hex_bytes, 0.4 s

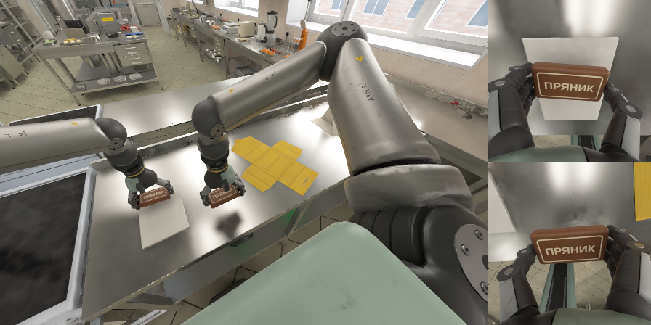R -72 494 298, 1 100 -1, 88 -1 47, 103, tips 0 -60 146, 23 61 147, 0 61 147, -23 61 147. L -342 547 326, -1 100 0, 92 1 39, 104, tips 0 61 146, 23 -61 147, 0 -61 147, -23 -61 147. Base. Camera 604, 0 74 67, 100 0 0

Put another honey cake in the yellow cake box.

8008008008008008004BF8008008008008008008008008008008008005BC84C62F8047F87E44AD800800800800800800800800800800800800800800800
